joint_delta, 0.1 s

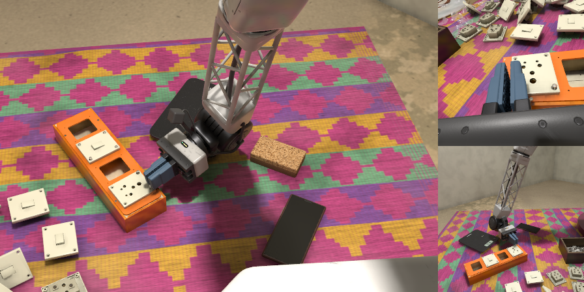R joints -7 85 46 29 59 91 17, 723 253 93, -59 79 -16, 80 60 0, 4. Camera -10 212 1018, 66 -8 -75, -8 -100 3

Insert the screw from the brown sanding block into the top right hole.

R499501500500500500500496
